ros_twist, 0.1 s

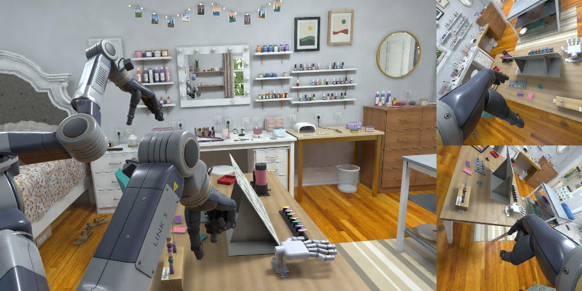R 404 -303 293, 0 0 -100, 94 34 0, 27, tips 15 18 124, 15 76 125, 7 44 74, -10 40 66, -21 39 60. L 569 169 486, 0 0 -100, -100 0 0, 96, tips 15 12 123, 21 -106 124, 4 -106 125, -13 -107 122, -28 -104 102. Base. Camera 77 -693 595, 67 71 -21, 72 -69 -5

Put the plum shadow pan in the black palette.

right_twist: {linear: {x: -0.003, y: 0.000, z: 0.001}, angular: {x: 0.00, y: 0.00, z: 0.00}}
right_gripper: {position: 0.027}
right_thumb: {thumb_x: 0.000, thumb_y: 0.000, thumb_z: 0.000}
right_index: {index_x: 0.000, index_y: 0.000, index_z: 0.000}
right_middle: {middle_x: 0.000, middle_y: 0.000, middle_z: 0.000}
right_ring: {ring_x: 0.000, ring_y: 0.000, ring_z: 0.000}
right_little: {little_x: 0.000, little_y: 0.000, little_z: 0.000}
left_twist: {linear: {x: 0.000, y: 0.000, z: 0.000}, angular: {x: 0.00, y: 0.00, z: 0.00}}
left_gripper: {position: 0.096}
left_thumb: {thumb_x: 0.000, thumb_y: 0.000, thumb_z: 0.000}
left_index: {index_x: 0.000, index_y: 0.000, index_z: 0.000}
left_middle: {middle_x: 0.000, middle_y: 0.000, middle_z: 0.000}
left_ring: {ring_x: 0.000, ring_y: 0.000, ring_z: 0.000}
left_little: {little_x: 0.000, little_y: 0.000, little_z: 0.000}
cmd_vel: {linear: {x: -0.017, y: 0.142}, angular: {z: -0.16}}
